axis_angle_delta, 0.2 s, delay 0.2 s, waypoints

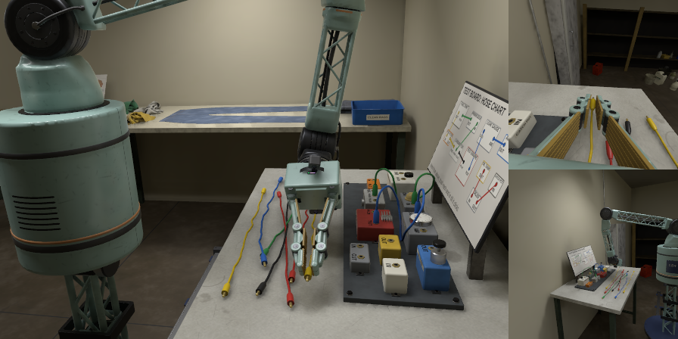R -137 -564 67, -90 1 -43, 5 100 -8, 12. Base. Camera -886 -612 501, 93 18 -31, 17 -98 -5

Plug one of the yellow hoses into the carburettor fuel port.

position: 4.1 -0.3 5.0; rotation: -0.67 0.09 -0.73 18.7; gripper: 0.0
base: 0.0 0.0 0.0
